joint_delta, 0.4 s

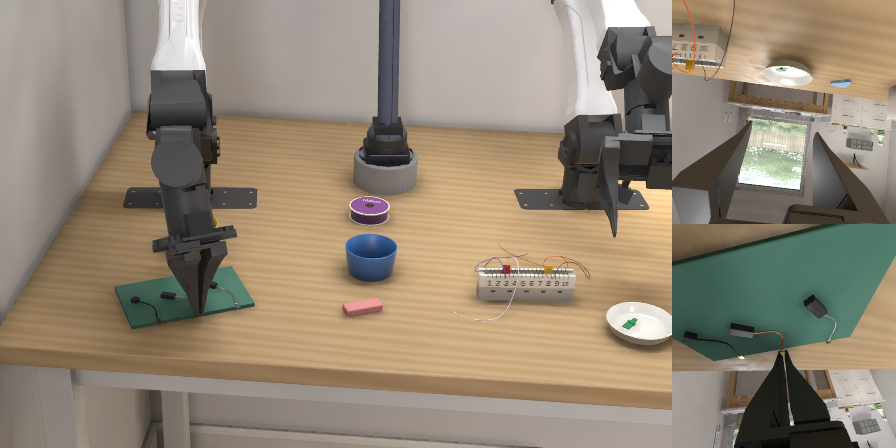R joints 3 2 129 19 81 -15, 395 -269 19, 48 18 -86, -34 94 1, 4. L joints -6 -38 153 5 77 -11, 356 299 108, 86 -14 -48, 19 98 5, 75. Camera 1589 -167 775, -88 5 -47, 4 100 3

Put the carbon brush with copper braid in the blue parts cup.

R506436422641491482496
